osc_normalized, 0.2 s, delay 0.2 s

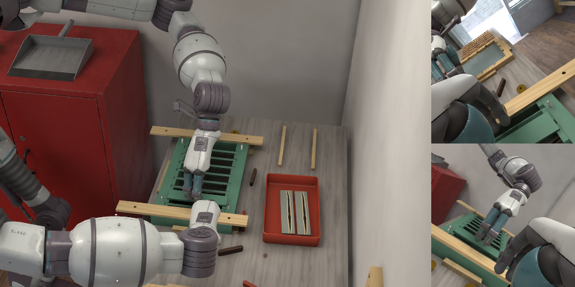R 723 -216 98, -3 41 -91, -6 91 41, 22, tips 21 37 153, 33 79 154, 9 79 154. L 653 -43 77, 0 -1 -100, -6 100 -1, 40, tips 21 -28 153, 33 -88 155, 9 -88 154. Base. Camera 986 -1156 1167, -19 76 -63, 97 24 -1

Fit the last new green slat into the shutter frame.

[0.000, 0.000, 0.000, 0.000, 0.000, 0.000, 0.63, 0.000, 0.000, 0.000, 0.000, 0.000, 0.000, 0.000, 0.000, 0.000, 0.000, 0.003, -0.049, 0.000, 0.000, 0.000, 0.32, 0.000, 0.000, 0.000, 0.000, 0.000, 0.000, 0.000, 0.000, 0.000, 0.000, 0.000, 0.000]
